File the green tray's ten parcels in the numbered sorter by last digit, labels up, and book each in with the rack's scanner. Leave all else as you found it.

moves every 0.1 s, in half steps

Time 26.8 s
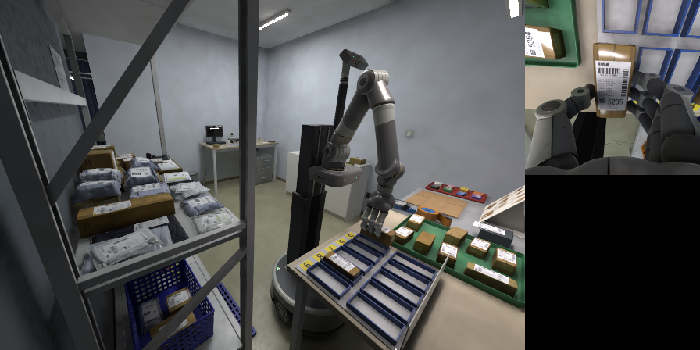C520 R634629442500600500420500440053t500460676i530537678m500537678r470537678e620472484

R483528505
R495516502
hold
hold
hold
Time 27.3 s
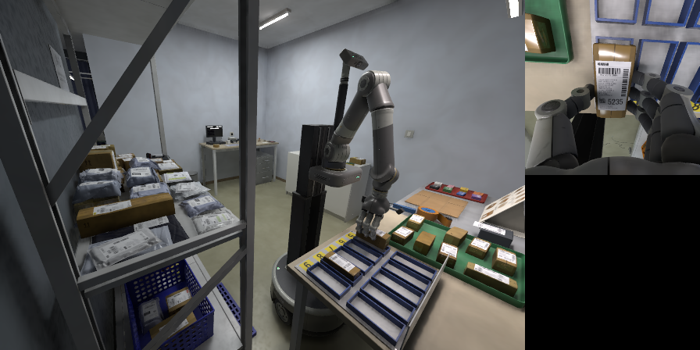C520 R630634443500600500420500440053t500460676i530537678m500537678r470537678e620474480

R502510499500502500500
R501522497
R499528498
R499526498
R500520500
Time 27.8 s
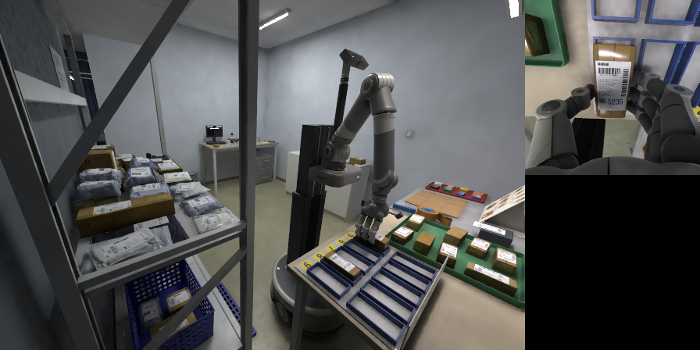C520 R630640443500600500420500441053t500460676i530537678m500537678r470537678e621477474

R500514500
R500508500
hold
hold
R500500500
hold
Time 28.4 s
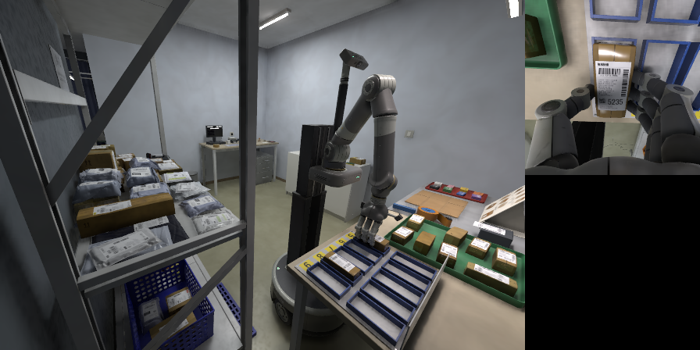C520 R630641443500600500420500441054t500460676i530537678m500537678r470537678e622478473

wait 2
Rt500510498i500495499m500495499r500495500
Rt500502500i500499500m500499500r500499500
Rt500499500i500501500m500501500r500501500
Rt500497500i500502500m500503500r500502500
Rt500497500i500504500m500504500r500504500
Rt500494500i500507500m500507500r500506500
Rt500494500r500506500
Rt500496500
hold
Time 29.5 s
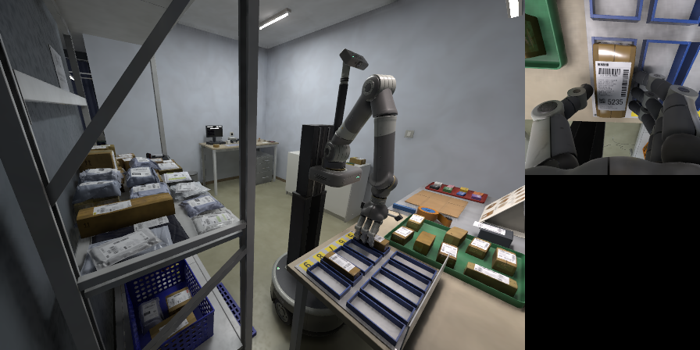C520 R630642443500600500420500441067t500454676i530544678m500544678r470543678e622479473

hold
R500494500
R502476499
R507454497
R521430489
R542420475
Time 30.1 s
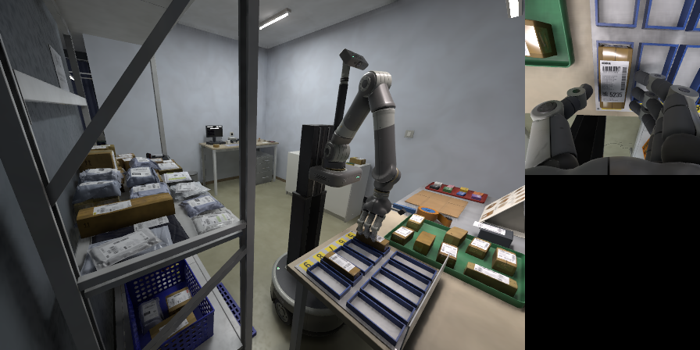C520 R631634442500600500419500441069t500453676i530545678m500545678r470545678e621473482

R567430458
R585450445502498499500
R596472440
R602488438500498500500
R603496437500498500500
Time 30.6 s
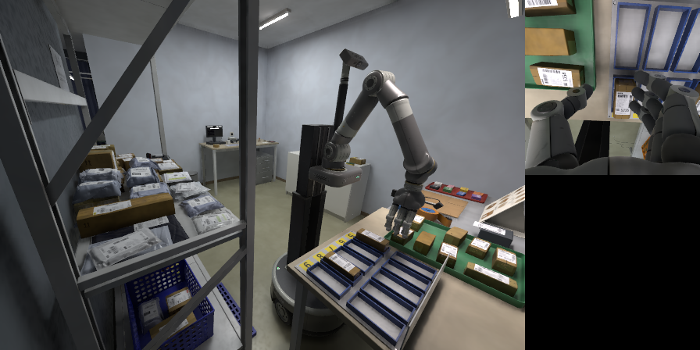C520 R655619427500600500420500440069t500453676i530545678m500545678r470545678e629473483

R602500438500496500500e542536456
R600500439
R600500439499498498500
R602500438
R602502438497498499500
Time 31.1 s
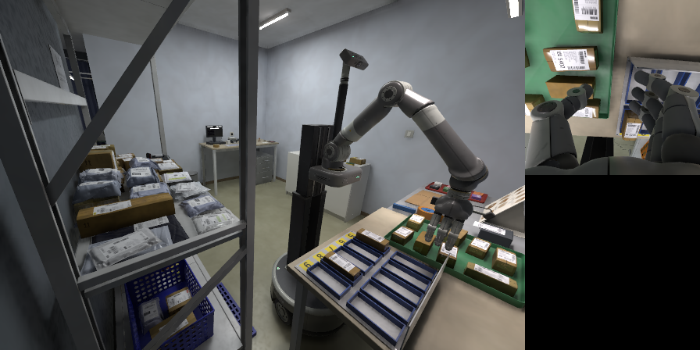C520 R684619410500600501421500438069t500453676i530545678m500545678r470545678e643486471

R600504439
R598508440499498498500
R596520440
R586536447497498499500
R564552461
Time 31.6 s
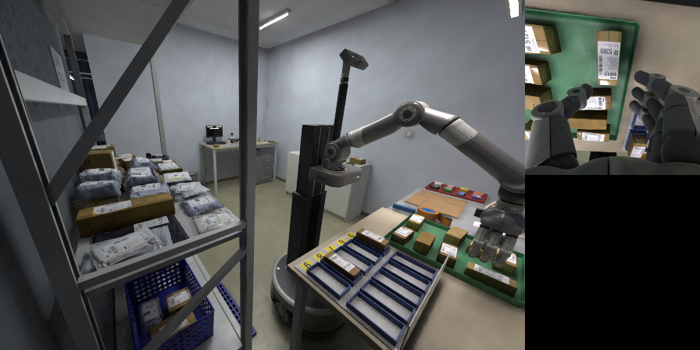C520 R711624393499600501423500437069t500453676i530545678m500545678r470545678e659506461

R540554476
R516544486
R504528494e496516486
R500512500e492504492
Re497498499
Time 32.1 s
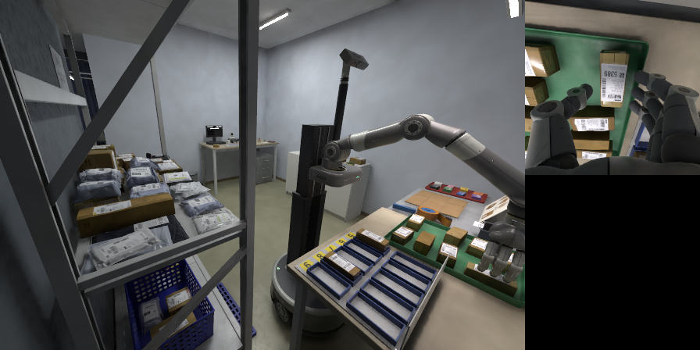C520 R716634390499600500423500437069t500453676i530545678m500545678r470545678e662517457

R500500500499500498500
hold
hold
R498514501
R498530501
